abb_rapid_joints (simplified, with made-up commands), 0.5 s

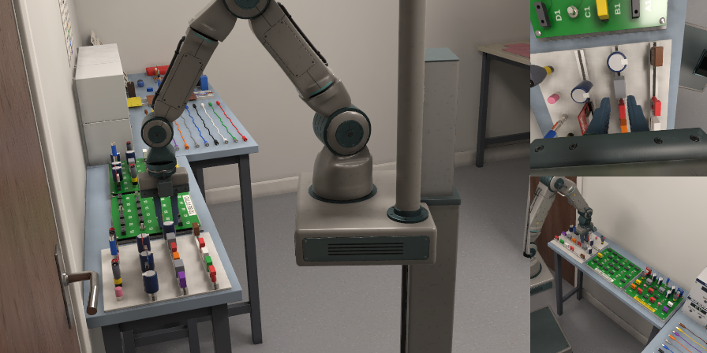R joints -16 28 -3 121 2 31 84, 472 103 92, 1 0 -100, -95 -31 -1, 24. Torso joints 575. Base. Camera 104 1454 725, 9 -93 -36, -100 -7 -6
MoveAbsJ [-16.4,27.5,-2.7,121.2,1.8,30.9,84.2], v10, fine, tool0;
g_MoveTo 23.8;
Set_torso [574.7];
Set_base [0.0,0.0,0.0];

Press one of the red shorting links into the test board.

MoveAbsJ [-21.5,29.7,-2.5,122.3,2.2,27.7,88.9], v100, fine, tool0;
Set_base [-0.1,0.0,0.0];
